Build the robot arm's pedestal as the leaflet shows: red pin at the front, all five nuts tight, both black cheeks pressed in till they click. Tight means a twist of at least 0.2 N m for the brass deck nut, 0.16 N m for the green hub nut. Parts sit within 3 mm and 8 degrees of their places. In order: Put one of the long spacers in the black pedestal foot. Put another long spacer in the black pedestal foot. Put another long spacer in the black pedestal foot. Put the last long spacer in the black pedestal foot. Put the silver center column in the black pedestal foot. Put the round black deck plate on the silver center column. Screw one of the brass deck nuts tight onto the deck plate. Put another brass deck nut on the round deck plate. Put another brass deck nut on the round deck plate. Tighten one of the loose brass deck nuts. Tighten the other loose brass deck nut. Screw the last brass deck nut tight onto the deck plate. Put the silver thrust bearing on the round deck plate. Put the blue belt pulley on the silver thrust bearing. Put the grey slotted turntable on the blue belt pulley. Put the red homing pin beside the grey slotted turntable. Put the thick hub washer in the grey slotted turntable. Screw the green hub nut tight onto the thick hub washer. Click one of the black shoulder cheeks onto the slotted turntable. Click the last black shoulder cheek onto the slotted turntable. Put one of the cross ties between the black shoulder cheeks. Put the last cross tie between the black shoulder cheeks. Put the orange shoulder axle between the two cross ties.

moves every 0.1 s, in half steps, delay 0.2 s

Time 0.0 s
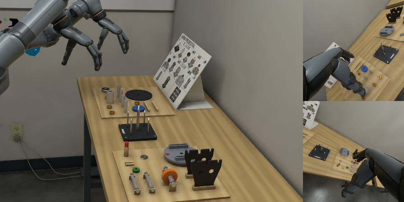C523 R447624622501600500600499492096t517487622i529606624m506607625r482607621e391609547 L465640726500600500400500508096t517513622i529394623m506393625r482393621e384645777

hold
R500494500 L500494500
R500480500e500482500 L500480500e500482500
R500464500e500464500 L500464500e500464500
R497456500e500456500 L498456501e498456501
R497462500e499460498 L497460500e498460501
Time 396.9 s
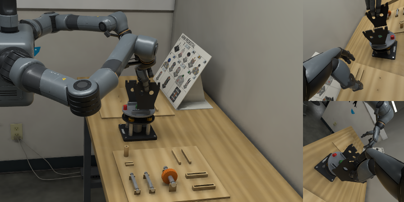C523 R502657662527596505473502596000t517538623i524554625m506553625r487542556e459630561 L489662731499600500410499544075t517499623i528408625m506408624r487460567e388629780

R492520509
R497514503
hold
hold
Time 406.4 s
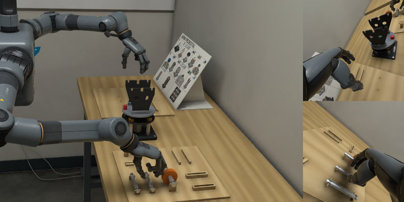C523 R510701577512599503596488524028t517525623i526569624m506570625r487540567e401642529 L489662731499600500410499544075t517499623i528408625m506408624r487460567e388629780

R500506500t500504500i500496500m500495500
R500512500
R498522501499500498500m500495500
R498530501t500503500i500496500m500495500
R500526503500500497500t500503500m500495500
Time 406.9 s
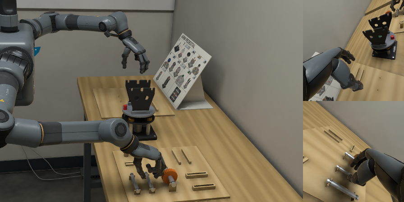C523 R510703577512599503596488524021t517528623i525566624m506565625r487540567e401644530 L489662731499600500410499544075t517499623i528408625m506408624r487460567e388629780

R501516502t499503500i500496500m500495500
R500508500t499503500i500496500m500495500
Rt500504500i500496500m500495500
Rt500504500i500496500m500499499
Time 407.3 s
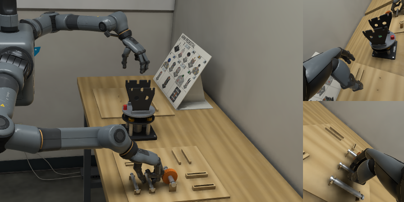C523 R510707577513599503596486524013t517531623i525562624m506560625r487540567e401648531 L489662731499600500410499544075t517499623i528408625m506408624r487460567e388629780

Rt500502500i500496500m500500499
Rt500501500i500501500m500498499
Rt501507498i500497499m500494498r500500499
Rt502514496i500494498m500491497r500500497
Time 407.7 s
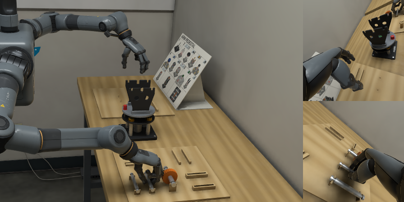C523 R510708577513599503596486524010t517533624i525559625m506559625r487540567e401648531 L489662731499600500410499544075t517499623i528408625m506408624r487460567e388629780

Rt502518494i499491497m500489496
Rr500500497
Rt502517494i499491497r500500497
R500498500m500489495r500500497
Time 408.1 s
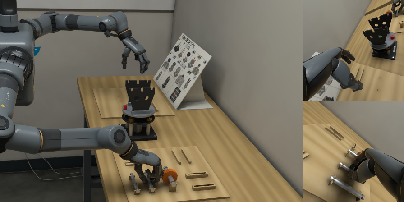C523 R510708577513599503596486524007t517535623i524558624m506558625r487540564e401648531 L489662731499600500410499544075t517499623i528408625m506408624r487460567e388629780

R500486500r500500497e502484496
R500468500r500500497
R501440504
R504416512r500501497
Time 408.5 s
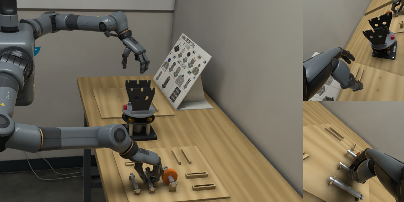C523 R510705577513599503596487524007t517535623i524558625m506557625r487540560e401645530 L489662731499600500410499544075t517499623i528408625m506408624r487460567e388629780

R509412526
R516422541 L500500500
R521440558m500491496r500501499
R524454571
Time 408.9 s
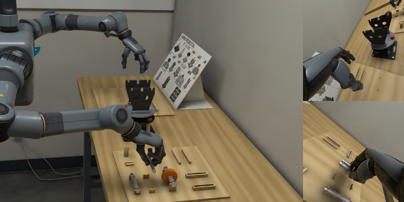C523 R512687582513599503596486524007t517535623i524558625m506557625r487541557e404637529 L489662731499600500410499544075t517499623i528408625m506408624r487460567e388629780

R527460584
R528460591
R526458595
R521458596
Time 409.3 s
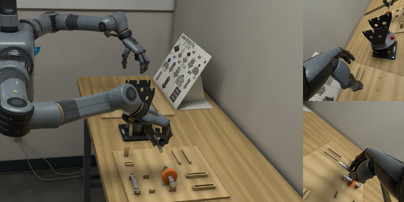C523 R518678599513599502596487523007t517535623i524558625m506557625r487542557e419635532 L489662731499600500410499544075t517499623i528408625m506408624r487460567e388629780

R517456594
R513456592
R508458592500500500500
R503458590
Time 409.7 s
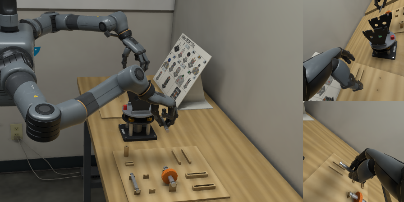C523 R522670616513599502596486523007t517535623i524558625m506557625r487542557e432641539 L489662731499600500410499544075t517499623i528408625m506408624r487460567e388629780

R497458588
R490458586
R486458584
R482458582
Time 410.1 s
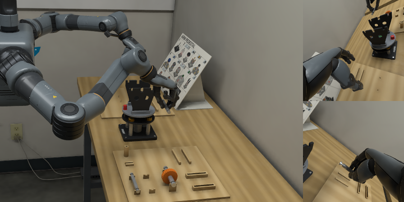C523 R522660638513599502596487523007t517535623i524558625m506557625r487542557e451645555 L489662731499600500410499544075t517499623i528408625m506408624r487460567e388629780

R476458581
R472460580
R468460578
R464458576
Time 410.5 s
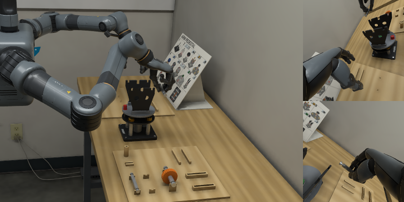C523 R518651656513599502596486523007t517535623i524558625m506557625r487542557e461644570 L489662731499600500410499544075t517499623i528408625m506408624r487460567e388629780

R464462570e529474564
R466470563
R470490552
R477512542
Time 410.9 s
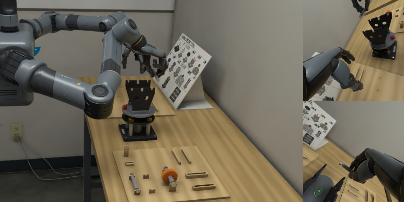C523 R511644671514599502596486523007t517535623i524558625m506557625r487542557e467640583 L489662731499600500410499544075t517499623i528408625m506408624r487460567e388629780

R486536527500502500500
R490554516
R495550507
R498534501
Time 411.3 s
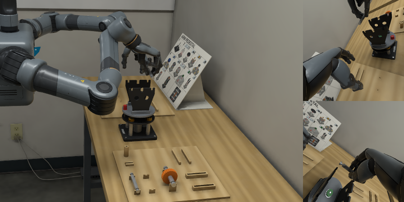C523 R508650678514599502597486522007t517535623i524558625m506557625r487542557e468642588 L489662731499600500410499544075t517499623i528408625m506408624r487460567e388629780

R499516498
hold
R498500501
hold
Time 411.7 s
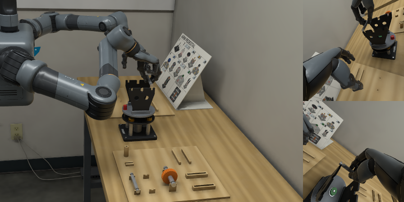C523 R507655678514599502597486522007t517535623i524558625m506557625r487542557e467645587 L489662731499600500410499544075t517499623i528408625m506408624r487460567e388629780

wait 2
R502500499
R504502499500498500500
R504506499500496500500
R503508500
